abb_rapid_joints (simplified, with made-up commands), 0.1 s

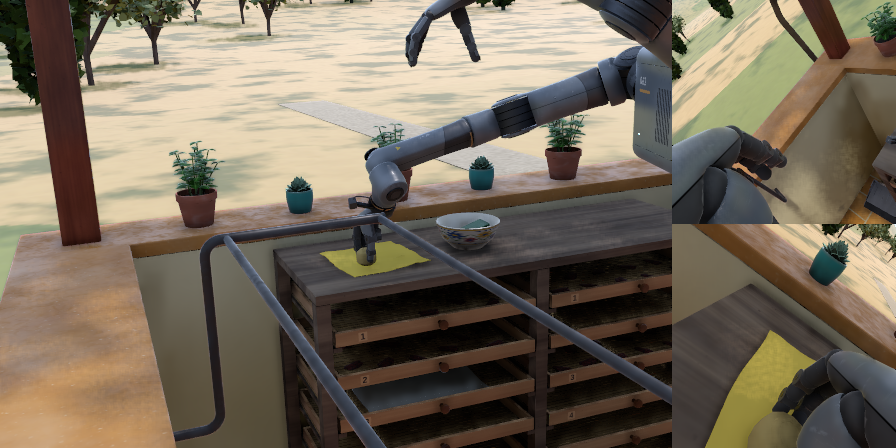R joints 67 26 -64 31 -142 74 -82, 725 -248 45, 6 2 -100, 34 -94 0, 41, tips 17 16 124, 26 73 125, 6 73 125, -13 40 61. L joints 109 63 -66 88 -93 90 -130, 556 70 527, 0 0 -100, -100 0 0, 96, tips 17 13 122, 29 -106 123, 6 -107 125, -18 -107 121. Torso joints 796. Camera 702 1552 602, 5 -97 -26, -100 -4 -5
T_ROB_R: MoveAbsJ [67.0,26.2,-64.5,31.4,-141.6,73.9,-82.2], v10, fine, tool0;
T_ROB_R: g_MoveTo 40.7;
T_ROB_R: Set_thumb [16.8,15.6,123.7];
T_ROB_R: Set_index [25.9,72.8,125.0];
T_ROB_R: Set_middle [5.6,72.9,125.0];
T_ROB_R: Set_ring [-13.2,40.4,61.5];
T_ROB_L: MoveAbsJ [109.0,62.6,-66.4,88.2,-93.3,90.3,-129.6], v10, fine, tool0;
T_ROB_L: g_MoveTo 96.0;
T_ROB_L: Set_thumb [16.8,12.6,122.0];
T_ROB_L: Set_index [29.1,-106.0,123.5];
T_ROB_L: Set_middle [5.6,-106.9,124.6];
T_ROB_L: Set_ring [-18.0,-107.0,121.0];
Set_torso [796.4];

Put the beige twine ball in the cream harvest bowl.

T_ROB_R: MoveAbsJ [68.2,32.6,-65.0,41.6,-139.2,80.1,-81.7], v500, fine, tool0;
T_ROB_R: g_MoveTo 26.0;
T_ROB_R: Set_thumb [17.7,26.6,122.6];
T_ROB_R: Set_index [26.0,67.7,124.5];
T_ROB_R: Set_middle [5.6,66.7,123.6];
T_ROB_R: Set_ring [-13.2,40.4,59.5];
T_ROB_L: MoveAbsJ [109.0,62.6,-66.4,88.3,-93.3,90.3,-129.5], v10, fine, tool0;
